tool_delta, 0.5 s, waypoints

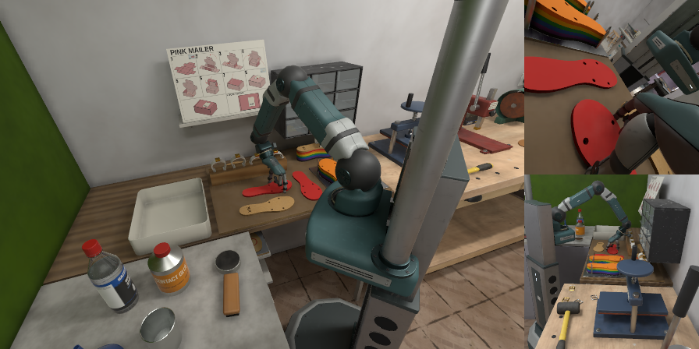R 26 656 922, -7 100 -6, 63 0 -78, 59, tips 15 -4 124, 15 97 124, 6 43 74. Base. Camera 1581, -3 54 84, 100 6 0

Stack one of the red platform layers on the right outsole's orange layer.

R501500502500500500483t500514501i501485502m500500496 B500500500
